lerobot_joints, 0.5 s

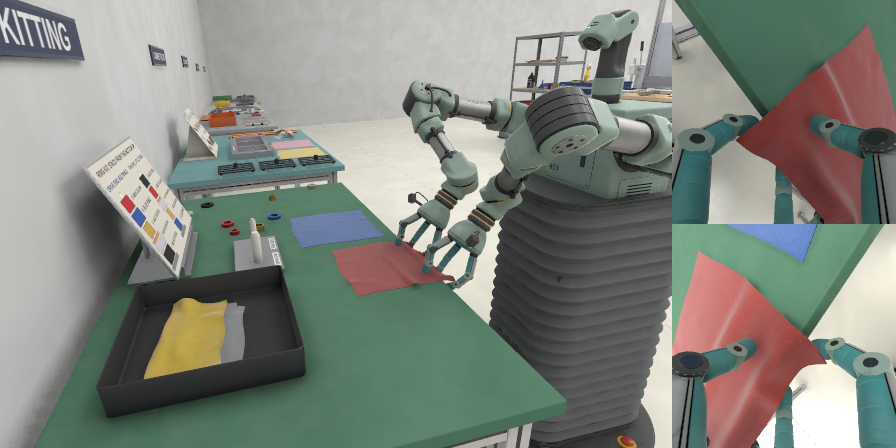R joints 108 13 -134 125 -161 80 108, 506 -76 -4, 62 1 -78, -78 0 -62, 57, tips 0 -38 147, 31 18 147, -31 18 147. L joints 109 14 -135 128 -163 80 109, 499 89 -4, 62 0 -78, 78 1 62, 56, tips 0 37 147, 31 -18 147, -31 -18 147. Torso joints 316. Base. Camera 906 889 481, -18 -91 -37, -98 22 -5
{"right_j1.pos": 108.2, "right_j2.pos": 13.3, "right_j3.pos": -134.0, "right_j4.pos": 125.4, "right_j5.pos": -161.1, "right_j6.pos": 79.7, "right_j7.pos": 107.7, "right_grip.pos": 40, "right_thumb_x.pos": 0.0, "right_thumb_y.pos": -37.8, "right_thumb_z.pos": 146.7, "right_index_x.pos": 31.2, "right_index_y.pos": 17.7, "right_index_z.pos": 146.7, "right_middle_x.pos": -31.2, "right_middle_y.pos": 18.1, "right_middle_z.pos": 146.8, "left_j1.pos": 108.7, "left_j2.pos": 14.5, "left_j3.pos": -135.4, "left_j4.pos": 127.5, "left_j5.pos": -162.5, "left_j6.pos": 80.5, "left_j7.pos": 109.1, "left_grip.pos": 39, "left_thumb_x.pos": 0.0, "left_thumb_y.pos": 36.7, "left_thumb_z.pos": 146.5, "left_index_x.pos": 31.0, "left_index_y.pos": -17.9, "left_index_z.pos": 146.6, "left_middle_x.pos": -30.7, "left_middle_y.pos": -18.1, "left_middle_z.pos": 146.7, "t1.pos": 315.7, "forward.pos": 0.0, "left.pos": 0.0, "turn_left.pos": 0.0}

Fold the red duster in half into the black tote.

{"right_j1.pos": 109.2, "right_j2.pos": 13.4, "right_j3.pos": -133.6, "right_j4.pos": 127.0, "right_j5.pos": -160.8, "right_j6.pos": 80.7, "right_j7.pos": 107.8, "right_grip.pos": 27, "right_thumb_x.pos": 0.0, "right_thumb_y.pos": -27.9, "right_thumb_z.pos": 146.7, "right_index_x.pos": 22.9, "right_index_y.pos": 12.8, "right_index_z.pos": 146.7, "right_middle_x.pos": -21.8, "right_middle_y.pos": 12.6, "right_middle_z.pos": 146.8, "left_j1.pos": 109.6, "left_j2.pos": 14.5, "left_j3.pos": -134.9, "left_j4.pos": 129.0, "left_j5.pos": -162.2, "left_j6.pos": 81.4, "left_j7.pos": 109.2, "left_grip.pos": 27, "left_thumb_x.pos": 0.0, "left_thumb_y.pos": 26.9, "left_thumb_z.pos": 146.5, "left_index_x.pos": 22.9, "left_index_y.pos": -13.1, "left_index_z.pos": 146.6, "left_middle_x.pos": -23.6, "left_middle_y.pos": -14.2, "left_middle_z.pos": 146.7, "t1.pos": 315.7, "forward.pos": -0.1, "left.pos": 0.0, "turn_left.pos": 0.0}
